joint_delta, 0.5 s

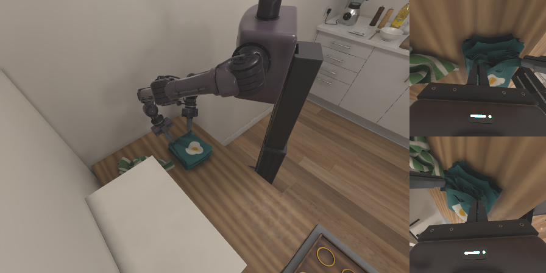R joints 17 19 -40 82 -68 -26 115, 379 27 889, -9 61 -79, -21 -79 -58, 2. L joints 72 5 -117 43 -79 21 90, 447 135 892, -44 8 -90, -59 -78 22, 3. Torso joints 906. Base. Camera 31 754 1725, 22 -62 -75, -95 -30 -3

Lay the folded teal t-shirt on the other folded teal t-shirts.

R500500500499500500500498 L500506502508501496503502 B500500500
